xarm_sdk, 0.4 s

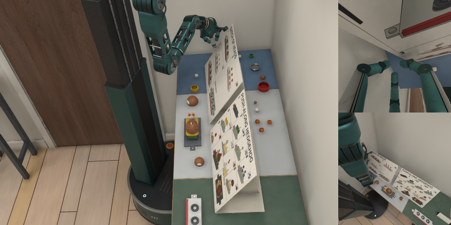R 171 413 150, 9 30 -95, -51 -81 -30, 27, tips 0 -20 152, 19 11 153, -19 11 153. Base. Camera 741 -1125 1417, -35 58 -73, 91 39 -12
arm.set_servo_cartesian([170.7, 413.4, 150.4, -162.6, 4.6, -30.5])
arm.set_gripper_position(153)
arm.move_thumb(0.0, -20.4, 152.4)
arm.move_index(19.4, 11.2, 152.8)
arm.move_middle(-19.1, 11.0, 152.8)
base.move(0.0, 0.0, 0.0)

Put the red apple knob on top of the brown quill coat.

arm.set_servo_cartesian([154.3, 442.9, 136.7, -169.0, 1.1, -30.8])
arm.set_gripper_position(56)
arm.move_thumb(0.0, -15.6, 150.9)
arm.move_index(12.2, 6.5, 149.8)
arm.move_middle(-12.0, 6.4, 149.8)
base.move(-0.1, 0.0, 0.0)
